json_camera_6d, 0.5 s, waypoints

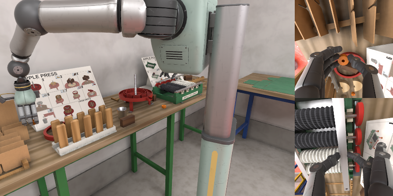R 184 -165 1529, 1 94 33, -71 -23 67, 14, tips 0 -18 144, 23 88 141, 0 14 146, -23 77 145. L -521 100 870, 1 94 33, -50 -28 82, 19, tips 0 18 145, 23 -13 145, 0 -19 147, -23 -17 146. Base. Camera 499, -1 -94 -34
{"right": {"position": [0.184, -0.165, 1.529], "rotation": [-0.708, 0.245, -0.663, -0.707, -0.228, 0.670], "gripper": 0.014, "thumb": [0.000, -0.018, 0.144], "index": [0.023, 0.088, 0.141], "middle": [0.000, 0.014, 0.146], "ring": [-0.023, 0.077, 0.145]}, "left": {"position": [-0.521, 0.100, 0.870], "rotation": [-0.868, 0.172, -0.466, -0.496, -0.283, 0.821], "gripper": 0.019, "thumb": [0.000, 0.018, 0.145], "index": [0.023, -0.013, 0.145], "middle": [0.000, -0.019, 0.147], "ring": [-0.023, -0.017, 0.146]}, "base": [0.000, 0.000, 0.000]}

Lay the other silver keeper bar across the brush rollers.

{"right": {"position": [0.167, -0.156, 1.550], "rotation": [-0.708, 0.241, -0.664, -0.706, -0.231, 0.669], "gripper": 0.000, "thumb": [0.000, -0.005, 0.138], "index": [0.023, 0.089, 0.140], "middle": [0.000, -0.007, 0.136], "ring": [-0.023, 0.077, 0.145]}, "left": {"position": [-0.521, 0.100, 0.870], "rotation": [-0.868, 0.172, -0.465, -0.496, -0.283, 0.821], "gripper": 0.004, "thumb": [0.000, 0.009, 0.142], "index": [0.023, -0.013, 0.145], "middle": [0.000, -0.010, 0.144], "ring": [-0.023, -0.009, 0.143]}, "base": [0.000, 0.000, 0.000]}
